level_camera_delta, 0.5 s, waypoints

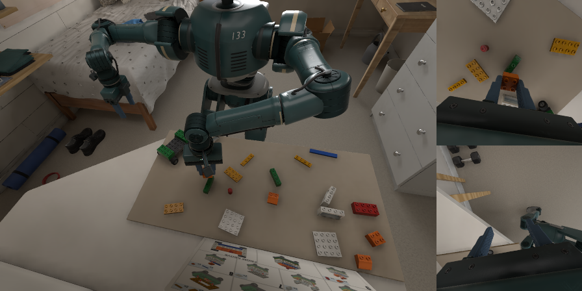R -412 522 614, 0 100 0, 18 0 98, 70. L -80 571 336, 0 100 -1, -100 0 -2, 31. Base. Camera 653, -6 79 61, 100 7 0

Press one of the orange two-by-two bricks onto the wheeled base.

R500500500 L400485622501566500469 B500500500
